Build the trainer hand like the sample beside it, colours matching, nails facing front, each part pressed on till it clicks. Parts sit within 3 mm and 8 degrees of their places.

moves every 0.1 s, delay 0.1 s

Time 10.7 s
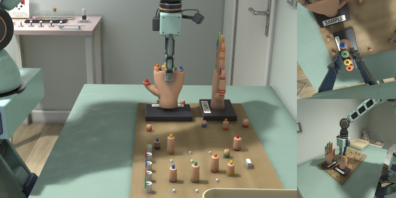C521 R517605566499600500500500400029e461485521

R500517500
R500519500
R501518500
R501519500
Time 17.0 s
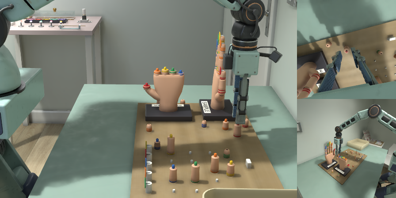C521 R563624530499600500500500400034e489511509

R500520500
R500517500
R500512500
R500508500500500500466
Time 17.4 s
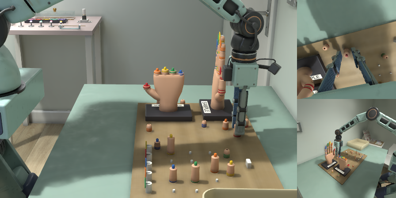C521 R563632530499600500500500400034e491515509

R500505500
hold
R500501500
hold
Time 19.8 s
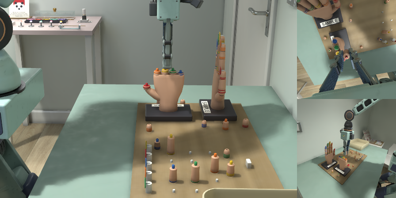C521 R515593558500600500500500400019e454478514

R468504518
R479511512
R490512505
R497508502
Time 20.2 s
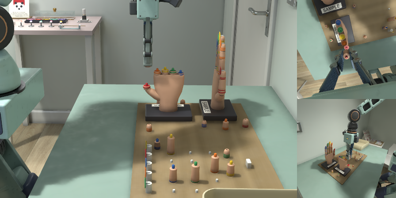C521 R501595566500600499500499400019e448475516

R499503500
hold
hold
R501510500
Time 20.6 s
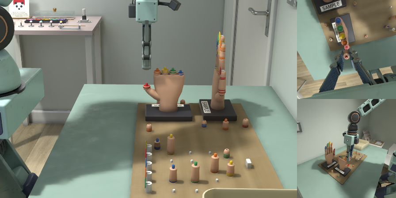C521 R500596566499600500500500400019e448476517

R500519499
R500521499
R500517500
R500513500
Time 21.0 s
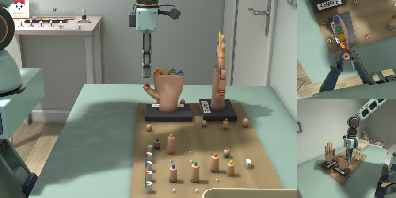C521 R500603566499600500500500400019e451478518

R500509500
R500507500
R500507500
R500508500
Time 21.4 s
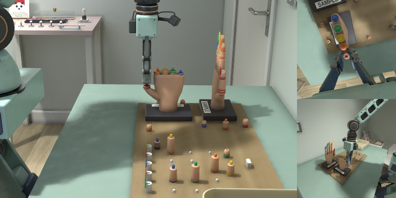C521 R500607566499600500500500400019e453479520

R500511500
R500515500
R500517500
R500516500
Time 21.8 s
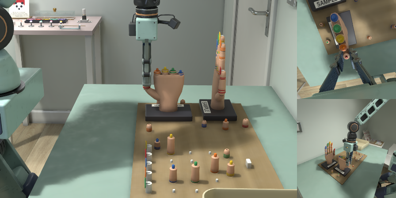C521 R500609566500600500500500400019e454480521

hold
R500511500
R500506500
R500503500
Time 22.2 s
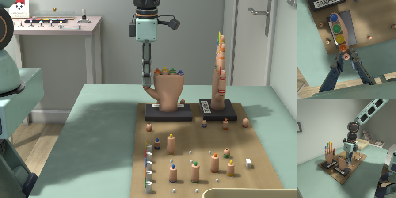C521 R500609566500600500500500400019e454480521

R500500500
hold
hold
R500500500499500500513
hold
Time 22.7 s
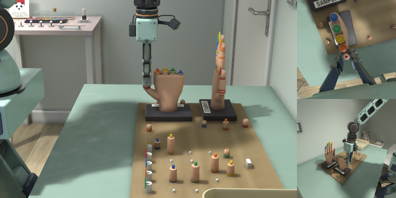C521 R500609566499600500500500400019e454480521

hold
hold
R500495501
R500488501
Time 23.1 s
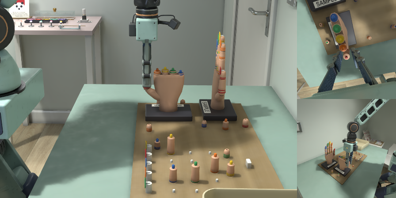C521 R500609566500600499500499400032e454480521

R500479500500500501500
R500472499
R501473494
R502481485
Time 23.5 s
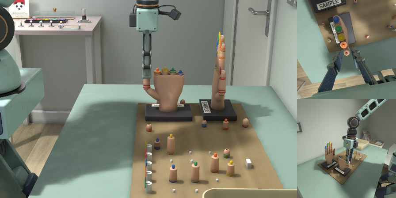C521 R500601566499600499500499400032e450477518

R505491472500500500500
R507499460
R508504452
R509508449
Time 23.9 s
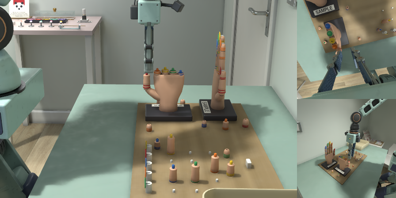C521 R502596554499600499500499400032e447474512

R509511447
R509513448
R509513448
R509514448
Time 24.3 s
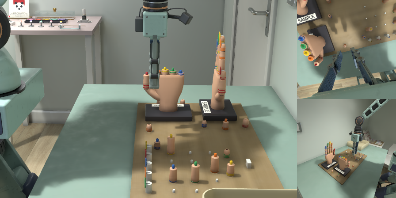C521 R506600532499600500500500400032e446472504

R508515448
R508516448
R508516449
R509516448
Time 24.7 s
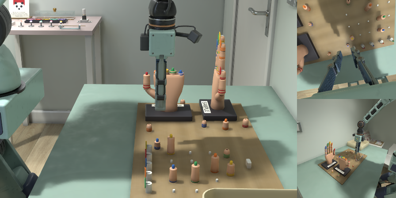C521 R509606512498600500500500400032e450473497

R509517449
R509517450499500499500
R508517452
R507517456
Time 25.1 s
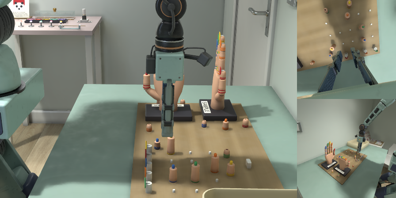C521 R512614487499600500500500400032e457476489

R506514465
R504511476
R502507487
R501503495
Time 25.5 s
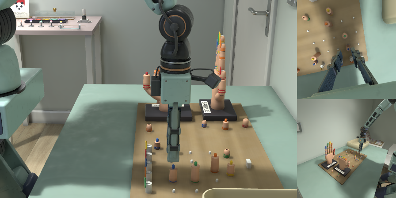C521 R515620471499600500500500400032e463481481

hold
hold
R500504501
R500508502
